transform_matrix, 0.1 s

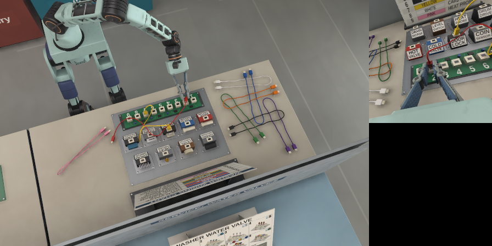R 455 451 71, 78 -1 -63, -1 -100 0, 15. Base. Camera 1128 153 1550, -33 15 -93, 34 94 3
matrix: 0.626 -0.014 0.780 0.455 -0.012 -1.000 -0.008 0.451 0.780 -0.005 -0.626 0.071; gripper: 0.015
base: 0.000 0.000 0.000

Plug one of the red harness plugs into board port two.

matrix: 0.626 -0.013 0.780 0.454 -0.012 -1.000 -0.007 0.451 0.780 -0.005 -0.626 0.069; gripper: 0.000
